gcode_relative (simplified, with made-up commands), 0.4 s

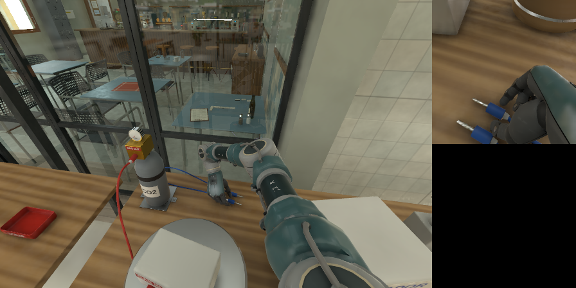R 432 -449 20, -35 -34 -87, -55 83 -10, 14, tips 15 26 124, 15 67 125, 6 44 74, -10 40 66, -21 39 60. Base. Head -44 36. Camera 117 -67 667, 58 -56 -59, -70 -72 0

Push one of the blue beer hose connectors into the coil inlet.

G91 G1 X-0.9 Y-0.5 Z-2.6 A0.0 B0.0 C0.0 S8.5
M100 (thumb) 0.0 6.1 0.1
M100 (index) 0.2 -4.9 -0.2
